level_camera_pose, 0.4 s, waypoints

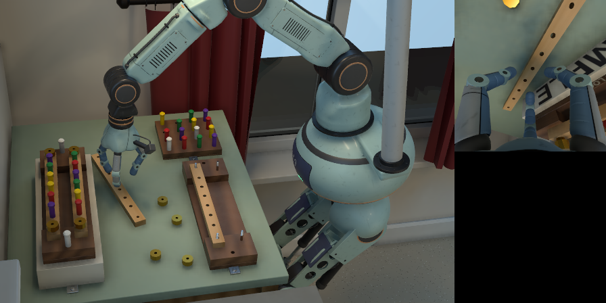R -211 1094 1391, -5 100 -3, -88 -6 -46, 54, tips 0 -35 147, 30 18 146, -30 17 146. Base. Camera 1155, 3 59 81, 100 -5 0
R447774598495600497412494454054t500500500i500500500m500500500 B500500500

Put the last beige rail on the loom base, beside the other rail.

R444776599494600497413493452054
